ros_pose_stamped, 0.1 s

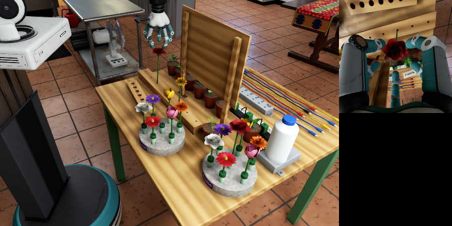R 521 373 1083, 0 0 -100, 55 83 0, 74, tips 0 -45 146, 43 -14 147, 26 36 147, -26 36 147, -43 -14 147. Base. Camera 669 -820 1578, -6 79 -61, 100 8 1
pose: {position: {x: 0.5211, y: 0.3730, z: 1.0831}, orientation: {x: -0.287, y: -0.958, z: -0.002, w: 0.001}}
gripper: {position: 0.0735}
thumb: {thumb_x: 0.0000, thumb_y: -0.0452, thumb_z: 0.1462}
index: {index_x: 0.0430, index_y: -0.0142, index_z: 0.1466}
middle: {middle_x: 0.0260, middle_y: 0.0362, middle_z: 0.1465}
ring: {ring_x: -0.0260, ring_y: 0.0361, ring_z: 0.1466}
little: {little_x: -0.0429, little_y: -0.0140, little_z: 0.1465}
base: {forward: 0.0000, left: 0.0000, turn_left: 0.000}

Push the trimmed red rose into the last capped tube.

pose: {position: {x: 0.5212, y: 0.3735, z: 1.0781}, orientation: {x: -0.287, y: -0.958, z: -0.002, w: 0.001}}
gripper: {position: 0.0739}
thumb: {thumb_x: 0.0000, thumb_y: -0.0453, thumb_z: 0.1462}
index: {index_x: 0.0431, index_y: -0.0142, index_z: 0.1466}
middle: {middle_x: 0.0260, middle_y: 0.0367, middle_z: 0.1465}
ring: {ring_x: -0.0260, ring_y: 0.0366, ring_z: 0.1465}
little: {little_x: -0.0430, little_y: -0.0141, little_z: 0.1465}
